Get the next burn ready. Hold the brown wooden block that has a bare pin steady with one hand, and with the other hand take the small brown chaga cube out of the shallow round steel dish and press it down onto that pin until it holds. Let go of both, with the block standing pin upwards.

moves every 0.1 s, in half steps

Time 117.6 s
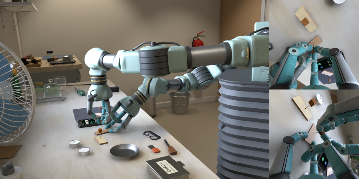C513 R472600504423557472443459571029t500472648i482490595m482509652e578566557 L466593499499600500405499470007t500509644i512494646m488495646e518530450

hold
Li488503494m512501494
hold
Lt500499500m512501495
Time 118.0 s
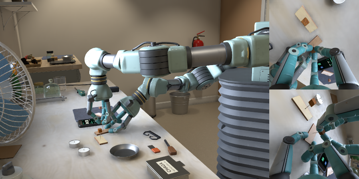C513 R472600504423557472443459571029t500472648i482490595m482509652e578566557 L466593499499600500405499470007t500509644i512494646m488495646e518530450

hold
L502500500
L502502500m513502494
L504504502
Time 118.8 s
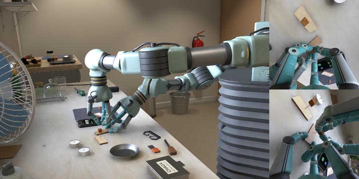C513 R472600504423557472443459571029t500472648i482490595m482509652e578566557 L466594499499600500405499470007t500509644i512494645m489495645e518530450

hold
hold
Li494501498m506501498
Lt500501500i499500500m501500500
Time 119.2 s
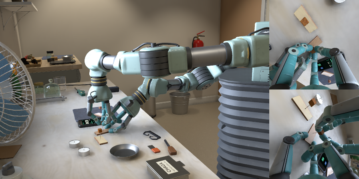C513 R472600504423557472443459571029t500472648i482490595m482509652e578566557 L466594499499600500405499470007t500509644i512494645m489495645e518530451

Lt500502500i501499500m499499500
Lt500503500i502498500m498498500
Lt500504500i503498500m497498500
Lt500508501i505496500m494496500
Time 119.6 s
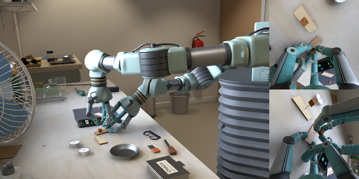C513 R472600504423557472443459571029t500472648i482490595m482509652e578566557 L466595499499600500405499470013t500512644i515493645m486494646e518531451

L504496500t500508502i505496501m495496501
Lt500506502i503498501
Lt500504501i501499501
Lm499499500
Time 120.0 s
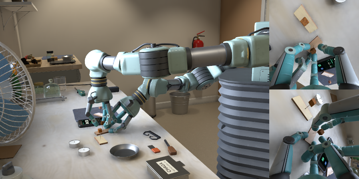C513 R472600504423557472443459571029t500472648i482490595m482509652e578566557 L466595499499600500405499470026t500521646i519489647m482490646e518531450

hold
hold
hold
hold
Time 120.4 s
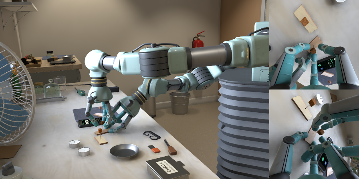C513 R472600504423557472443459571029t500472648i482490595m482509652e578566557 L466595499499600500405499470027t500522646i519489647m481490646e518531450

L502492500
L502482500
L502470500
L504466500
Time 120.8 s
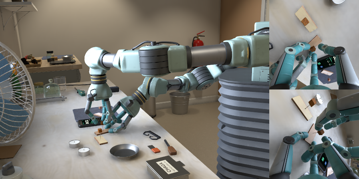C513 R472600504423557472443459571029t500472648i482490595m482509652e578566557 L466592499499600500405499470027t500522646i519489647m481490646e518529450

L504458500
L504444500
L502436500
L504444500
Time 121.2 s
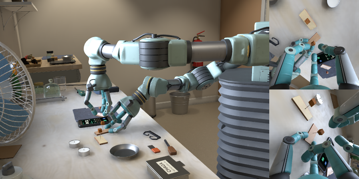C513 R472600504423557472443459571029t500472648i482490595m482509652e578566557 L466582499499600500405499470027t500522646i519489647m481489646e518524450

L504460500
hold
hold
hold
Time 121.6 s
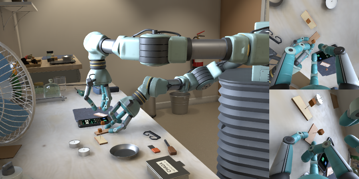C513 R472600504423557472443459571029t500472648i482490595m482509652e578566557 L466579499499600500405499470027t500522646i519489647m481489646e518521450

Lt500496500i496502500m503501500
Lm504502500
Lt500496500i495502500m504502500
Lt500496500i495503500m504502500
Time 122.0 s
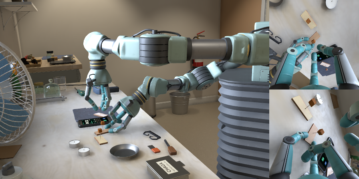C513 R472600504423557472443459571029t500472648i482490595m482509652e578566557 L466579499499600500405499470019t500517646i515491647m485491646e518521450

Lt500496500i495503500m504502500
Lt500496500i495503500m504502500
Lt500496500i495503500m504502500
Lt500496500i495503500m504502500
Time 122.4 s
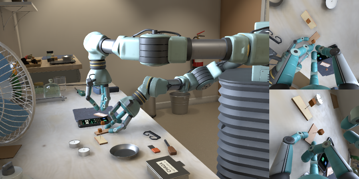C513 R472600504423557472443459571029t500472648i482490595m482509652e578566557 L466579499499600500405499470007t500512646i509495647m489494647e518521450

Lt500496500i495503499m504503500
Lt500495500i495503499m504503500
Lt500495500m505503500
Lt500495500m505503500
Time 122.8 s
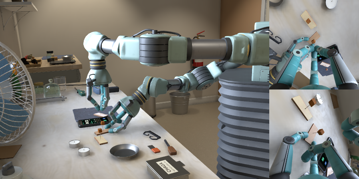C513 R472600504423557472443459571029t500472648i482490595m482509652e578566557 L466579499499600500405499470000t500508647i506496648m492496648e518521450

L502498500t500496498i494504497m506503497
L504510500t500495497i493505496m507504496
L504522502t500495497
L506532503500500498500
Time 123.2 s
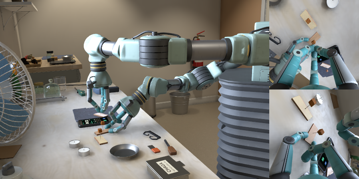C513 R472600504423557472443459571029t500472648i482490595m482509652e578566557 L467582499499600500405499470000t500508647i506497648m493497648e518522450

L506532503
L506532503
L506526503502498500500
L504518500
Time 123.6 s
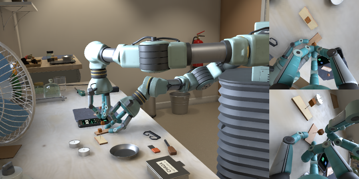C513 R472600504423557472443459571029t500472648i482490595m482509652e578566557 L467587500500600500405500470000t500508647i506497648m493497648e518526450

Li494504497
hold
hold
L502500500497500494500
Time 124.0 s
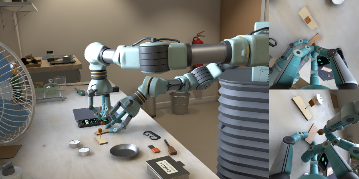C513 R472600504423557472443459571029t500472648i482490595m482509652e578566557 L467588499501600501405501469000t500508647i506497648m493497648e518527450

L502500502495500487500i494503496
L502502502496500484500
L502500502496500484500t500496498m506503497
L502500500497500488500
